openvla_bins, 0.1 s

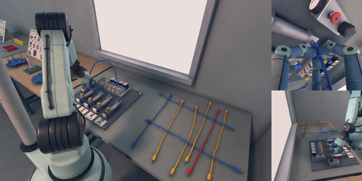R -328 -36 1073, 22 46 86, 41 -84 35, 8, tips 0 -9 129, 12 5 132, -12 5 132. Base. Camera 693, -1 -80 -60

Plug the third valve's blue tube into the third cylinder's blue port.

128 128 128 128 128 128 0 128 127 129 131 130 131 125 129 131 128 128 128
